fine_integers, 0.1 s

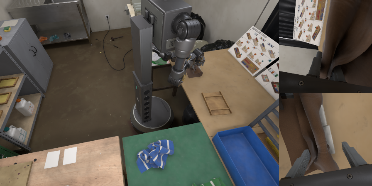R 409 -92 918, 40 18 -90, 90 -27 34, 75. L 463 50 890, 94 -29 -17, -16 6 -99, 18. Base. Camera -466 -912 1864, 21 60 -77, 93 -37 -4
40939,-9184,91823,23305,18288,6693,7475,46333,4971,89043,-11529,15665,-13150,1830,0,0,0

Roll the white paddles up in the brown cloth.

41448,-8996,91408,24152,18609,4819,7475,46389,4984,89027,-11526,15660,-13170,1353,14,-1,2
